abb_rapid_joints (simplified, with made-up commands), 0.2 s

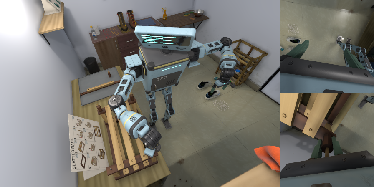R joints 107 39 -82 68 87 -98 162, 592 -314 263, 1 0 -100, -73 68 0, 29. L joints 116 102 -116 135 -103 80 -145, 261 435 136, 0 0 -100, 0 -100 0, 110. Torso joints 481. Base. Camera 810 -379 1084, -63 12 -77, 29 95 -9
T_ROB_R: MoveAbsJ [106.6,38.8,-81.9,68.4,87.1,-97.7,162.3], v10, fine, tool0;
T_ROB_R: g_MoveTo 29.1;
T_ROB_L: MoveAbsJ [116.3,101.5,-116.0,134.7,-102.5,80.1,-145.4], v10, fine, tool0;
T_ROB_L: g_MoveTo 110.0;
Set_torso [481.0];
Set_base [0.0,0.0,0.0];

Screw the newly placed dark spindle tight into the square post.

T_ROB_R: MoveAbsJ [106.6,38.7,-81.9,68.3,87.1,-97.7,162.7], v10, fine, tool0;
T_ROB_R: g_MoveTo 24.7;
Set_base [-0.1,0.0,0.0];
